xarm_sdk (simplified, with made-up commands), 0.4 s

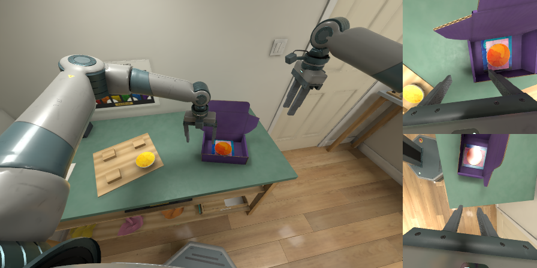R 674 -275 302, -1 0 -100, 100 7 -1, 44. L 603 87 121, 1 0 -100, 5 -100 0, 113. Base. Head 9 46. Camera 137 11 656, 69 10 -72, 15 -99 0
right.set_servo_cartesian([673.6, -274.7, 302.1, -179.6, -0.2, 93.9])
right.set_gripper_position(290)
left.set_servo_cartesian([602.8, 87.4, 120.8, 180.0, -0.4, 3.0])
left.set_gripper_position(750)
base.move(0.0, 0.0, 0.0)
head.move(8.6, 45.8)

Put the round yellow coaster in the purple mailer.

right.set_servo_cartesian([673.5, -274.7, 301.6, -179.6, -0.2, 93.9])
left.set_servo_cartesian([566.0, 199.7, 117.8, 179.9, 0.2, 3.1])
left.set_gripper_position(770)
base.move(0.0, -0.1, 0.0)
head.move(8.5, 45.8)
